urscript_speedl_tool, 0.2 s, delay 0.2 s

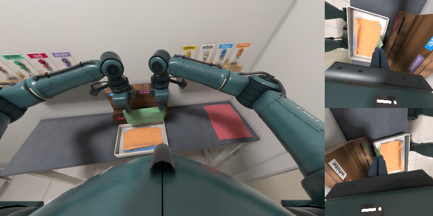R -7 367 340, 0 100 -1, 12 -1 -99, 3. L -151 363 317, 0 100 1, -15 -1 99, 2. Base. Head 0 48. Camera 544, 0 74 67, 100 0 0

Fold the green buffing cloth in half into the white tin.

speedl(in_tool([-0.042, -0.008, 0.070, 0.00, 0.00, 0.00]), a=5) # right
rq_move(255) # right
speedl(in_tool([0.041, 0.004, 0.067, 0.00, 0.00, 0.00]), a=5) # left
rq_move(255) # left
set_base([0.000, 0.000, 0.00])
set_head([0.00, 0.00])
